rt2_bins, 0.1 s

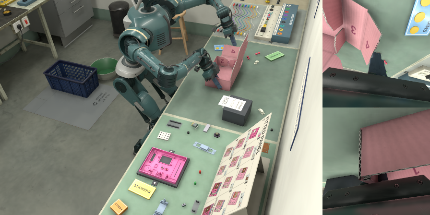R 489 -108 24, 57 -2 -82, 3 100 0, 9. L 481 221 95, 41 0 -91, -9 100 -4, 0. Base. Camera 791 -1419 1082, -34 66 -67, 91 40 -6

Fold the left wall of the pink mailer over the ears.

0 128 128 128 128 128 128 241 129 118 135 131 122 122 254 128 128 128
